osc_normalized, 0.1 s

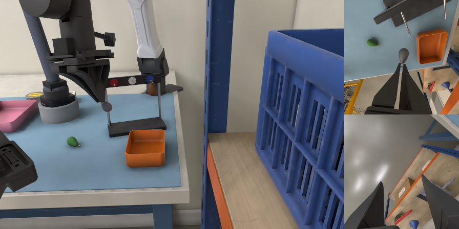R 398 -294 117, -6 6 -100, 3 100 6, 75. L 234 -13 117, 17 -11 -98, 91 40 11, 7. Camera 712 -300 314, -64 66 -41, 72 69 -2

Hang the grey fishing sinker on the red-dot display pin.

[0.000, 0.000, 0.000, 0.000, 0.000, 0.000, -1.00, 0.013, 0.051, 0.029, -0.057, -0.018, 0.153, 0.95]
